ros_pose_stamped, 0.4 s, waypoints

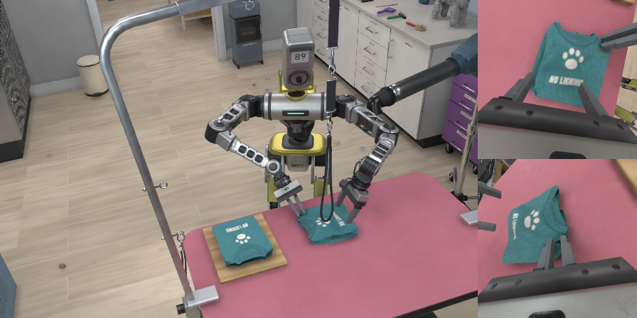R 557 37 930, 56 52 -64, 40 -85 -35, 14. L 608 200 986, 15 -39 -91, -92 -39 2, 87. Base. Camera 1981 96 2189, -81 -16 -57, -14 99 -8
right_pose: {position: {x: 0.5573, y: 0.0365, z: 0.9302}, orientation: {x: -0.897, y: -0.128, z: -0.346, w: 0.243}}
right_gripper: {position: 0.0140}
left_pose: {position: {x: 0.6084, y: 0.1996, z: 0.9857}, orientation: {x: 0.816, y: -0.537, z: 0.174, w: 0.126}}
left_gripper: {position: 0.0871}
base: {forward: 0.0000, left: 0.0000, turn_left: 0.000}

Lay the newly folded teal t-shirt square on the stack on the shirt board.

right_pose: {position: {x: 0.5541, y: 0.0191, z: 0.9304}, orientation: {x: -0.911, y: -0.085, z: -0.349, w: 0.202}}
left_pose: {position: {x: 0.6230, y: 0.1867, z: 0.9828}, orientation: {x: 0.826, y: -0.505, z: 0.203, w: 0.149}}
left_gripper: {position: 0.0796}
